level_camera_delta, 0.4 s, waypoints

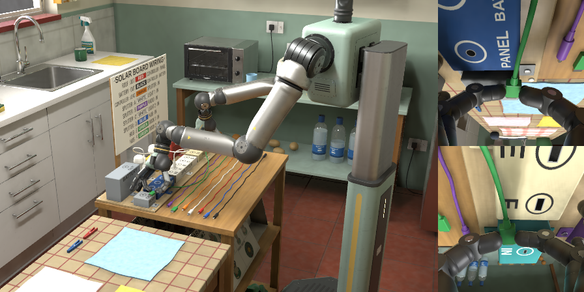R -43 897 2264, 8 94 34, -97 0 25, 11, tips 0 -18 129, 23 76 145, 0 11 131, -23 77 145. L -239 896 1759, -20 89 -41, 88 -2 -48, 12, tips 0 17 129, 23 -78 145, 0 -13 132, -23 -78 145. Base. Camera 947, 0 37 93, 100 -1 0

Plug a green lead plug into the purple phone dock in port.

R501501501500500500506t500499500i500509497m500504500r500507496 L499500501500500500505t500501500i500492496m500497500r500492496 B500500500
